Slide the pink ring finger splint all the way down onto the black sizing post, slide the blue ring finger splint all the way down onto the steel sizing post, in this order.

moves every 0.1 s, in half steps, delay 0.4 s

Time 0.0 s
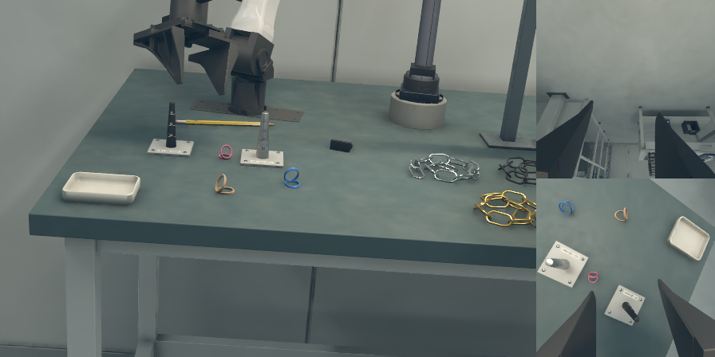C521 R483575535501588453430467437075 L620574442491587452598501482075

hold
R500502500501496501500
R500502500504490504496
R503504500505480509500
R501504499507470513497
R501504499506464516500
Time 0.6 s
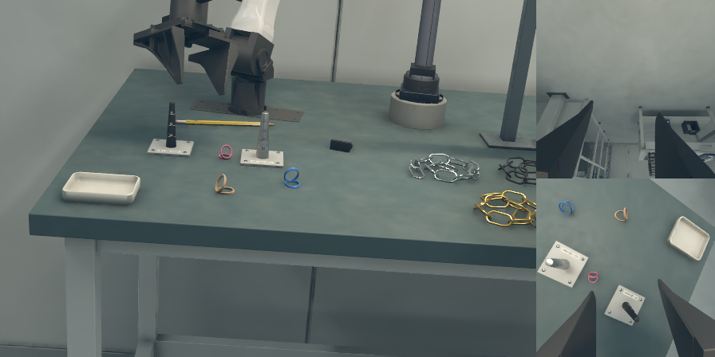C521 R483575535501588453430467437075 L620574442491587452598501482075

R504504499508462517497
R506504500508460517500
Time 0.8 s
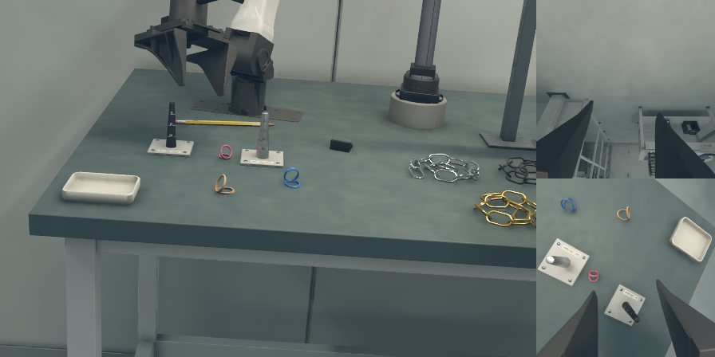C521 R483576535502589454433467434071 L620574442491587452598501482075

R507504499508460517497
R507506499508460514500
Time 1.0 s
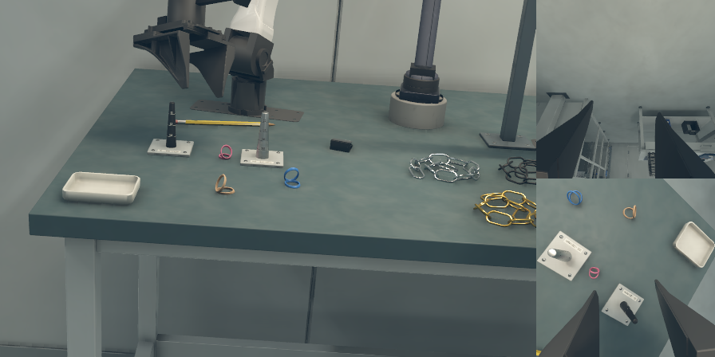C521 R484576535503590456441466427068 L620574442491587452598501482075

R507506499508458514497
R504506499508458514500
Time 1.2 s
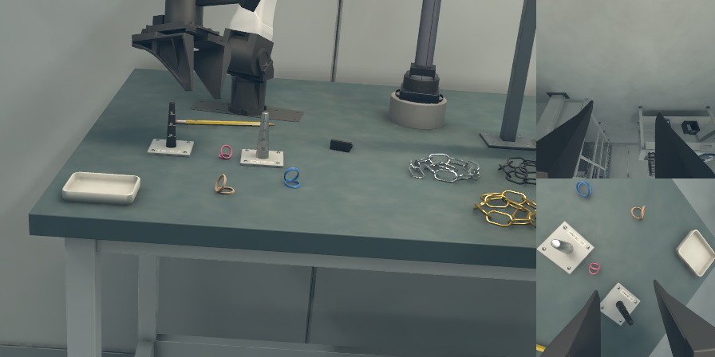C521 R484577535503591459452465419065 L620574442491587452598501482075

R503506500506458516497
R503506500508460514500
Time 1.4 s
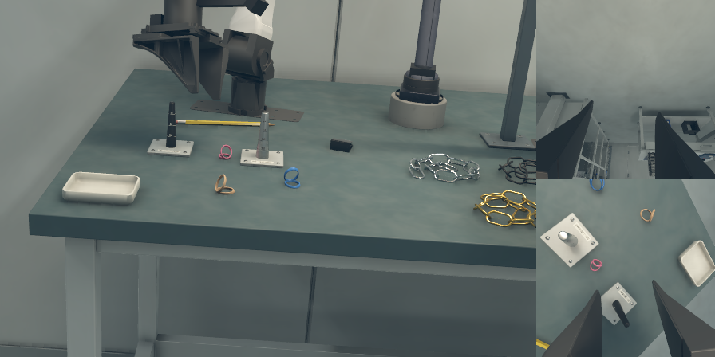C521 R485578535504592461465465413062 L620574442491587452598501482075

R504506499507460513497
R504504499507458513500
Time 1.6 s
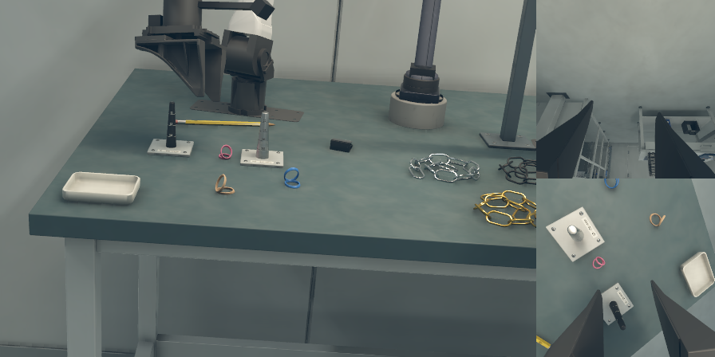C521 R486579535505593464478466409059 L620574442491587452598501482075

R504504499507458513497
R504504499507458513500
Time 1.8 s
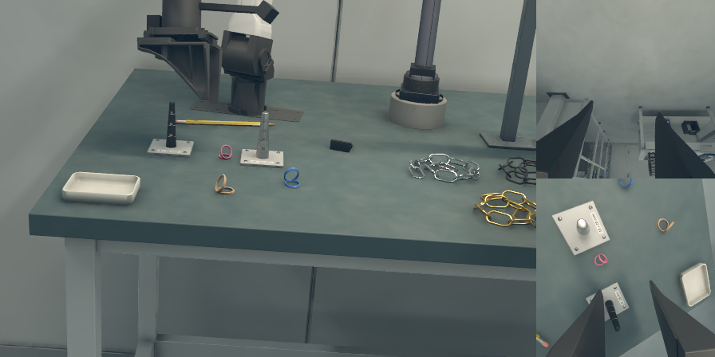C521 R486579535505594466492467406056 L620574442491587452598501482075

R504506499507458513497
R504506499508458512500
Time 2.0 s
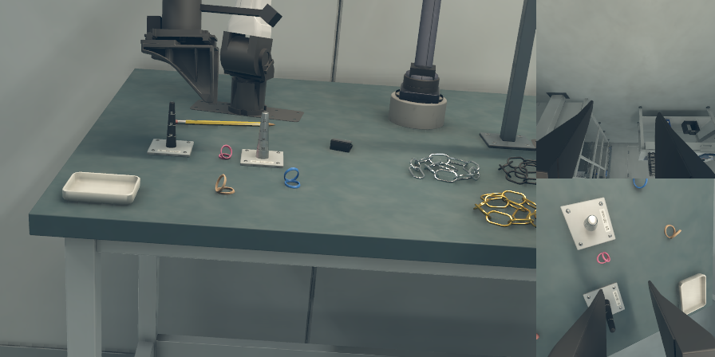C521 R486580535506595469505469405053 L620574442491587452598501482075

R504506499508456512497
R504506499507458510500
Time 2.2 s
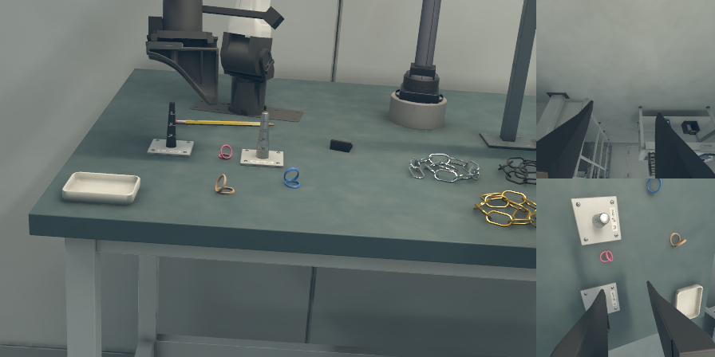C521 R487581536506596472519471406050 L620574442491587452598501482075

R504506499505458512497
R504508499507458510500
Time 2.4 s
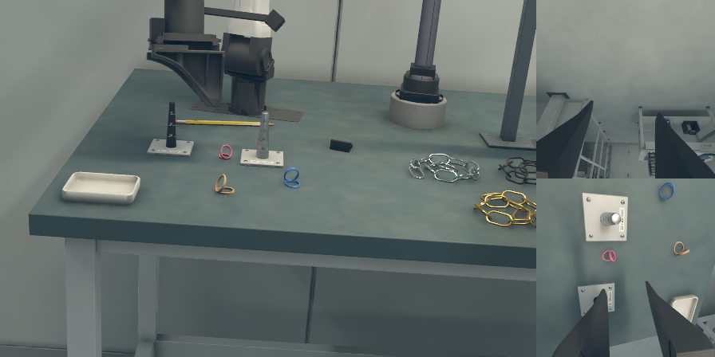C521 R487581536506596474532474409047 L620574442491587452598501482075

R506508497507456510497
R504508499507456510500
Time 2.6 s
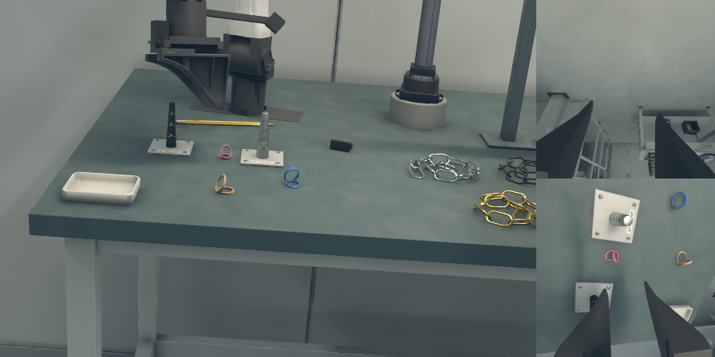C521 R488582536506597477545477414044 L620574442491587452598501482075

R504506499507456510497
R503506497507458510500
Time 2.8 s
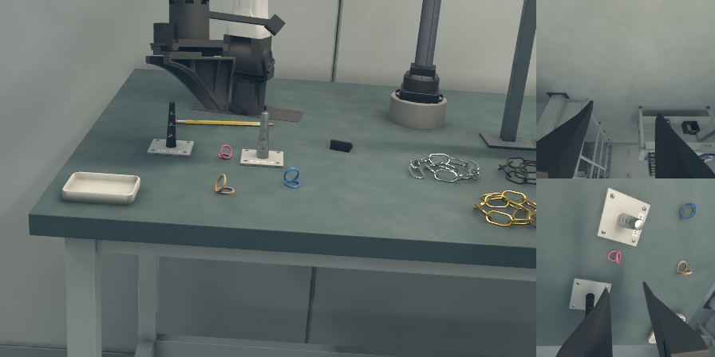C521 R488583536506598480557480420041 L620574442491587452598501482075

R503508497507458507500
R503508497507456507500
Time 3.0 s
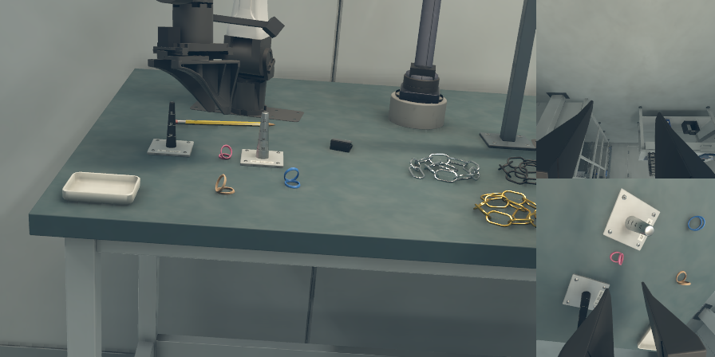C521 R489584536506598482568483428038 L620574442491587452598501482075

R503508497507456507495
R503506497507456507500
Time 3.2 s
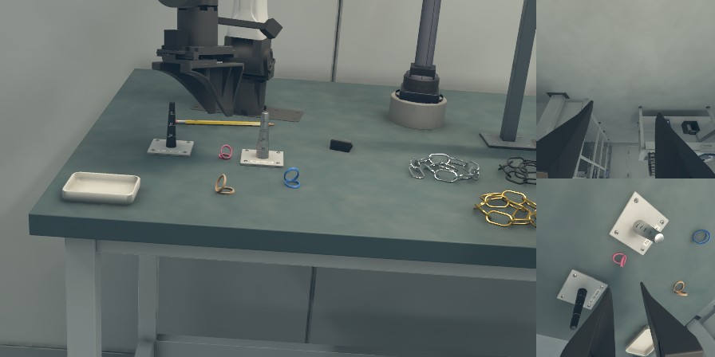C521 R489584536505599485577487438035 L620574442491587452598501482075

R504506499507456507500
R504508499507458507500
